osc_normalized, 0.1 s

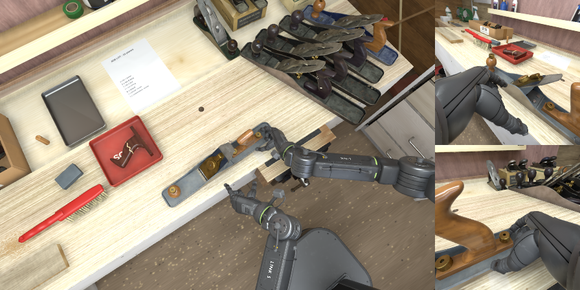R 661 -2 29, 48 46 -74, 70 -72 0, 37, tips 13 5 105, 13 73 106, 6 36 62, -9 34 55, -18 33 50. L 569 162 94, 63 -39 -67, -52 -85 1, 53, tips 13 7 104, 13 -82 106, 6 -37 62, -9 -34 55, -18 -33 50. Base. Camera 476 300 968, 26 -17 -95, -59 -81 -1

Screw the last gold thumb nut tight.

[-0.022, 0.002, 0.000, 0.000, 0.000, 0.000, 0.09, 0.000, 0.000, 0.000, 0.000, 0.000, 0.000, 0.000, 0.000, 0.000, 0.000, 0.000, 0.000, 0.000, 0.000, 0.000, 0.000, 0.000, 0.000, 0.000, 0.000, 0.000, -0.32, 0.000, 0.000, 0.000, 0.000, 0.000, 0.000, 0.000, 0.000, 0.000, 0.000, 0.000, 0.000, 0.000, 0.000, 0.000, 0.000, 0.000, 0.000]
